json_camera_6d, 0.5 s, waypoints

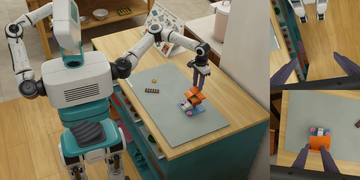R 365 -22 1747, 3 74 67, -44 -59 68, 40. L -410 -288 1834, 3 75 67, -95 23 -22, 128. Base. Camera 2165, -3 -75 -67
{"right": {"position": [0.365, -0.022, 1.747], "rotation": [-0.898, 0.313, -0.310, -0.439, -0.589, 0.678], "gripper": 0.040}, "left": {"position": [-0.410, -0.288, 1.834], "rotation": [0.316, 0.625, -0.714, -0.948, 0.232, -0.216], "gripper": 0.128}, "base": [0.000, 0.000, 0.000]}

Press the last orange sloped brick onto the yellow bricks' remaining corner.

{"right": {"position": [0.367, 0.029, 1.792], "rotation": [-0.898, 0.314, -0.307, -0.438, -0.587, 0.681], "gripper": 0.030}, "left": {"position": [-0.410, -0.288, 1.834], "rotation": [0.316, 0.625, -0.714, -0.948, 0.232, -0.216], "gripper": 0.128}, "base": [0.001, 0.000, 0.000]}
